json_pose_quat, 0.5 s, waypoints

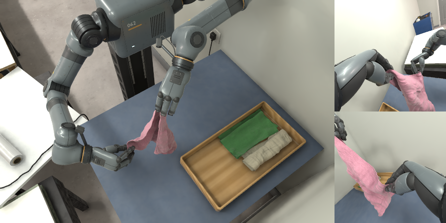R 495 -300 1075, -11 86 -50, 98 18 8, 0, tips 16 41 125, 24 51 125, 6 50 125, -13 48 121. L 506 -165 1258, 7 -32 -95, -65 70 -28, 0, tips 15 -45 121, 24 -54 124, 6 -56 124, -13 -51 121. Base. Camera 863 -362 1938, -43 26 -87, 54 84 -1
{"right": {"position": [0.495, -0.300, 1.075], "rotation": [0.360, -0.541, -0.677, -0.346], "gripper": 0.000, "thumb": [0.016, 0.041, 0.125], "index": [0.024, 0.051, 0.125], "middle": [0.006, 0.050, 0.125], "ring": [-0.013, 0.048, 0.121]}, "left": {"position": [0.506, -0.165, 1.258], "rotation": [0.026, 0.349, -0.922, 0.163], "gripper": 0.000, "thumb": [0.015, -0.045, 0.121], "index": [0.024, -0.054, 0.124], "middle": [0.006, -0.056, 0.124], "ring": [-0.013, -0.051, 0.121]}, "base": [0.000, 0.000, 0.000]}

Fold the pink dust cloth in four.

{"right": {"position": [0.506, -0.325, 1.087], "rotation": [0.277, -0.599, -0.673, -0.333], "thumb": [0.021, 0.071, 0.111], "index": [0.022, 0.034, 0.118], "middle": [0.006, 0.041, 0.121]}, "left": {"position": [0.515, -0.162, 1.245], "rotation": [0.004, 0.487, -0.853, 0.187], "thumb": [0.019, -0.063, 0.113], "index": [0.023, -0.041, 0.118], "middle": [0.006, -0.050, 0.121]}}
